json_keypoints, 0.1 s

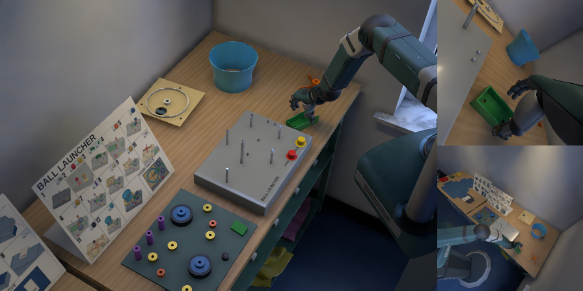R 674 9 895, 5 -18 -98, 97 25 0, 70, tips 15 4 124, 24 89 125, 7 89 125. Base. Camera -530 785 2249, 63 -24 -74, -35 -94 0
{"arm": {"points": [668.6, 31.2, 1012.4, 630.6, -2.1, 894.6, 717.7, 20.5, 894.5], "thumb": [14.9, 4.2, 124.4], "index": [24.0, 89.1, 125.1], "middle": [6.7, 89.3, 125.0]}, "base": [0.0, 0.0, 0.000]}

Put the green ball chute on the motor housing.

{"arm": {"points": [668.1, 32.7, 995.5, 635.2, 0.7, 877.7, 712.0, 20.7, 877.6], "thumb": [14.9, 9.1, 124.4], "index": [24.0, 83.2, 125.1], "middle": [6.7, 84.4, 125.0]}}
